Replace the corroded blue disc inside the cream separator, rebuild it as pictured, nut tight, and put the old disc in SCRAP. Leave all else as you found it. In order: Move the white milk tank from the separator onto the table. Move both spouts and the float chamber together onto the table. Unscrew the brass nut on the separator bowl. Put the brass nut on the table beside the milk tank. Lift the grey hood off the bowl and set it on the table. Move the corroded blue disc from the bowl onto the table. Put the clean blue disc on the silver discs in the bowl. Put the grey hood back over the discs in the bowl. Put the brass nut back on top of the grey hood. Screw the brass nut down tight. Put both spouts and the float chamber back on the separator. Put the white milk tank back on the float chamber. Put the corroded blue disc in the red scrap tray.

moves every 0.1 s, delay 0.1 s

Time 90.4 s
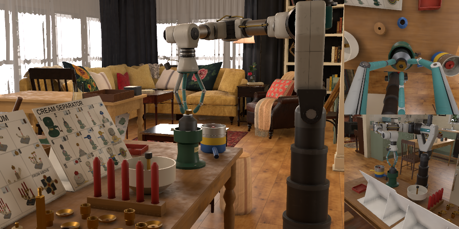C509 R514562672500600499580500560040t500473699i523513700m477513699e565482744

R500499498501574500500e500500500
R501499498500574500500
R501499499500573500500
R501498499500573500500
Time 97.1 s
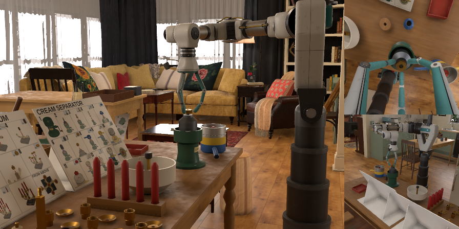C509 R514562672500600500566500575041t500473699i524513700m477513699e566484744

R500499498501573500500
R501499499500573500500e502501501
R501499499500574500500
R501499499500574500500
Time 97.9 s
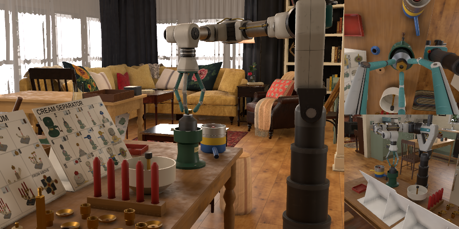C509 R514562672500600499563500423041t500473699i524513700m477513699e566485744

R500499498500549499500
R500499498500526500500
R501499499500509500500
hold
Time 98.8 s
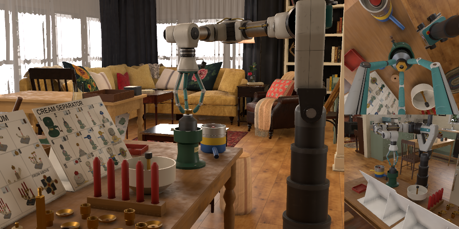C509 R514562672501600500514500401030t500479699i519511700m482511700e565485744

R501499499500495500500t500501500i498499499m502498499
R501499499500476500500t500504497i492495496m509495496
R501499499500454501500t500509495i486492493m516491493
R501499499500438501500i488492495m515493494
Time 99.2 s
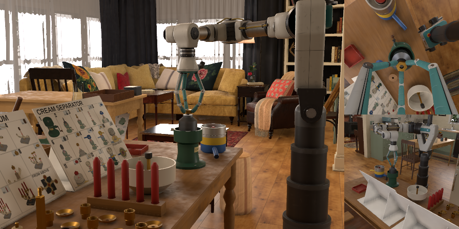C509 R514562672501600499529499404026t500481699i516510699m482509699e566485744

R501498499500432501500t500508498e501496500
R501498499500430500500
R501498498500429500500
R501498498500429500500i489493496
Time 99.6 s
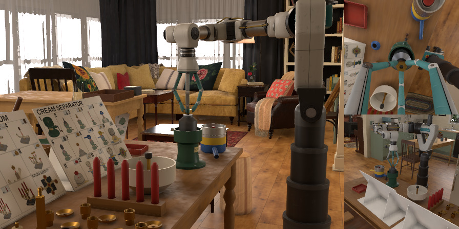C509 R514562672500600500589499454025t500481698i516509699m483509699e566484744

R501498499500429500500t500510497i487492495m516493494
R501498499500430500500t500509497i488493496m515494495
R501498499500430500500i489494496m514495495e502497502
R501498499500430501500t500510497i487492495m516493495
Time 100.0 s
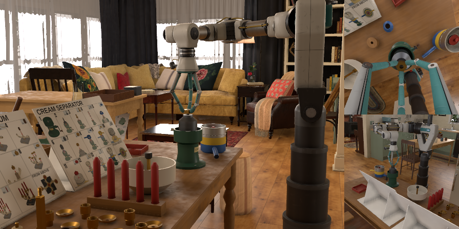C509 R514562672501600500594499535025t500481698i516509699m483509699e565484744

R501498499500429501500t500512496i485491494m518492493
R502498499500429500500t500514496i483490494m520491493
R501498499500429500500t500509498i489494496m513495496
R501498499500430500500t500510497i487493495m515494495e503497503
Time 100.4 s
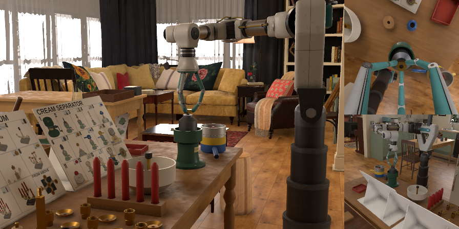C509 R514562672500600500537500593024t500481698i516508699m484509699e565484744

R501498499499430500500t500512496i484492494m517492494
R501498499500430500500t500509497i488494496m513495496
R501498499500429500500t500510497i486493495m514493495
R501496499500429500500t500512496i484492494m517492494
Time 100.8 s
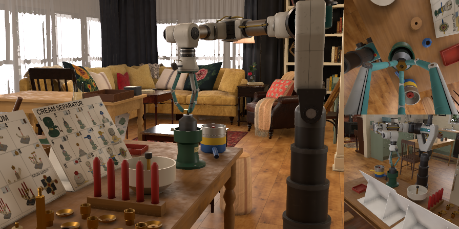C509 R514562672500600500457500590025t500481698i517508699m484509699e565483744

R501495499500433500500t500514496i482490493m519491493e501496500
R501495499500453500500
R501496499500475500500t500513496i481491493m518489493
hold
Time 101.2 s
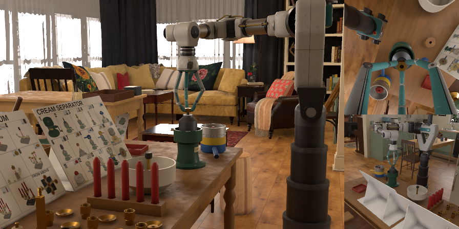C509 R514561672500600500409500541024t500482698i517508699m485510699e565482744

Rt500507498i487495496m511492496
hold
hold
R501488498t500508498e501500502
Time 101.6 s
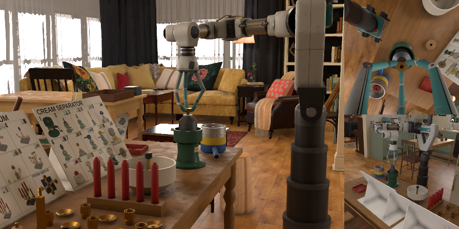C509 R514561672500600500407500538025t500481698i517509699m484510699e565482744

R501477496
R501472488
R501475478
R502493463t500509497i487494495m513492495
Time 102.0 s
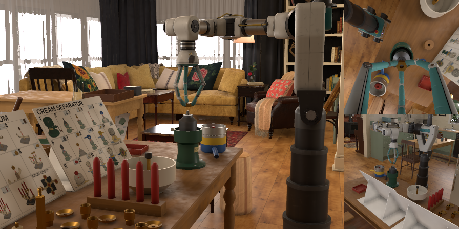C509 R514555670500600500407500538025t500481698i517509699m484509699e565481743

R502509452t500511497i484492494m516491494
R503524445t500512496i482491493m518490493
R503532443t500513496i481491493m519489493
R503538445
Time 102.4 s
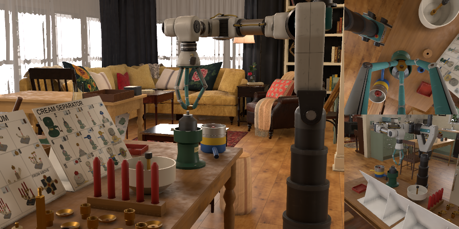C509 R514558655501600500407500538024t500482698i516509699m484510699e555481735

R503542449
R503548455
R503552461
R502556467
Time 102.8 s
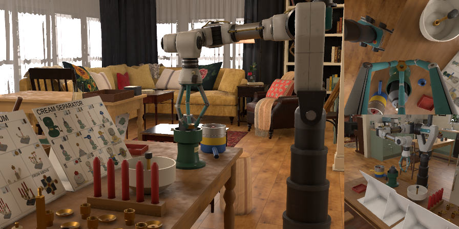C509 R515573638501600500407501538024t500482698i516509699m484510699e544489722

R502559473
R502562480
R502563487
R501560493
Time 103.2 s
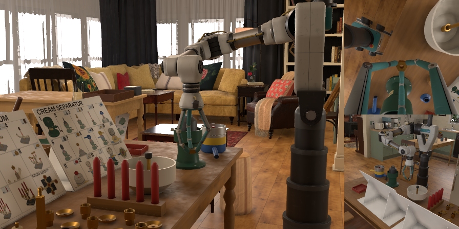C509 R515594629501600500407501538024t500482698i516509699m484510699e540501713

R501553496
R501540498
R501526498
R501512499
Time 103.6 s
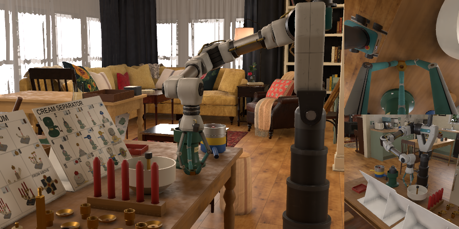C509 R515612628501600500407501538024t500482698i516509699m484510699e541512709

R501504499
hold
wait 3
R500500500
hold
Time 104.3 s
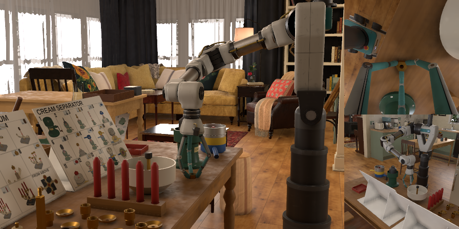C509 R516614628500600500407500538024t500482698i516509699m484509699e542513708

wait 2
Rt500506498i490495497m509494497
R501500500500499500500t500501500i500500501m500500501
Rt500499500i501501500m499500500
Rt500499500i501501500m499501500
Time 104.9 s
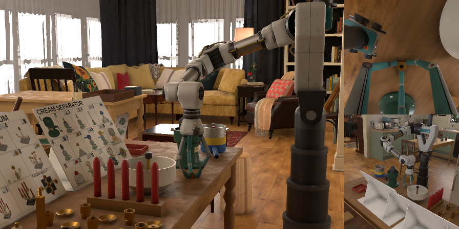C509 R515614628500600500407500538026t500481698i517509699m483510699e542513708

R500500499500499500500t500498500i501501499m498501499
R500498499t500497500i502501500m498501500
R501488499500500500500t500491500i508505500m492505500
R501475499500501500500t500485501i512508501m487507501
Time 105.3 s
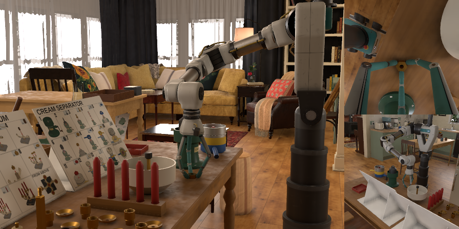C509 R515614628500600500407501536032t500477698i520511699m481511699e542513709

R500458499t500482501i515509500m484509500e496475506
R500445498t500482501i516509500m484509500
R500437498t500484500i514508500m486508500
R501434499t500491500
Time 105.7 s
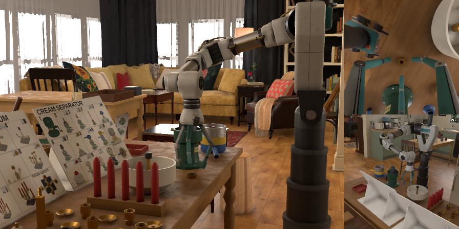C509 R515602628500600499407500537071t500457699i536521699m464521699e541506711

R501434504
R500434510i502501500
R500437518i501501500
R500441526
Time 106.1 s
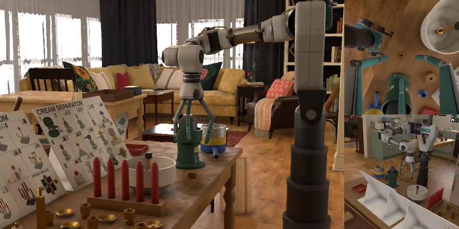C509 R515580630500600499407500537091t500448699i545525699m455526700e540494714

R500447536
R499453544
R499460551
R499466555
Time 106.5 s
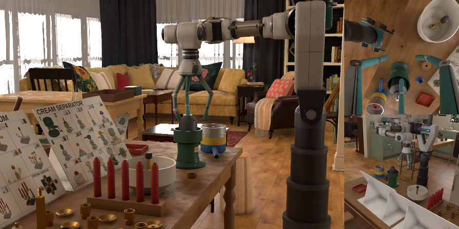C509 R515561641500600499407500537091t500448699i545526699m455526700e546484725

R499471558
R499475557
R499485550
R500498539
